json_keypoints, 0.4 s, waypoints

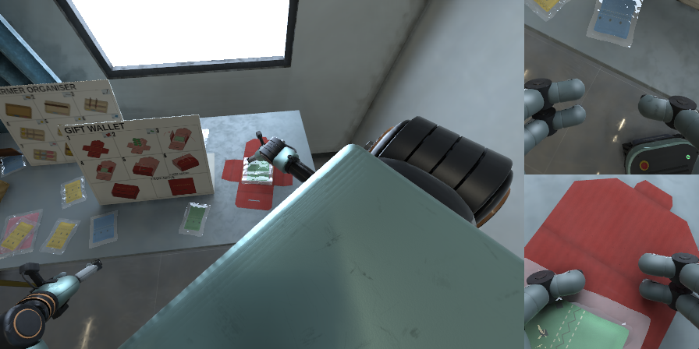R 504 -411 787, 52 -24 -82, -25 -96 12, 40, tips 0 -29 129, 12 28 131, -12 29 131. L 468 253 934, 56 -12 -82, -21 -98 0, 40, tips 0 29 130, 12 -28 131, -12 -28 131. Base. Camera 101 -45 1548, 37 -34 -87, -68 -74 0
{"right": {"points": [441.1, -382.0, 885.3, 511.5, -382.3, 783.6, 496.2, -440.2, 791.1], "thumb": [0.0, -29.0, 129.1], "index": [11.5, 27.8, 130.5], "middle": [-11.5, 29.1, 130.9]}, "left": {"points": [400.2, 267.3, 1032.4, 461.5, 223.8, 934.2, 474.0, 282.4, 934.3], "thumb": [0.0, 29.2, 129.8], "index": [11.5, -27.8, 130.5], "middle": [-11.5, -27.8, 130.5]}, "base": [0.0, 0.0, 0.000]}

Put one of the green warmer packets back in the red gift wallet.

{"right": {"points": [397.5, -369.3, 884.1, 466.7, -366.3, 781.7, 454.3, -424.7, 789.2], "thumb": [0.0, -29.2, 129.3], "index": [11.5, 27.9, 130.5], "middle": [-11.5, 28.6, 130.9]}, "left": {"points": [400.2, 267.1, 1032.3, 461.6, 223.5, 934.1, 474.1, 282.3, 934.2], "thumb": [0.0, 29.1, 129.8], "index": [11.5, -28.3, 130.7], "middle": [-11.5, -28.3, 130.7]}, "base": [0.1, 0.2, 0.000]}
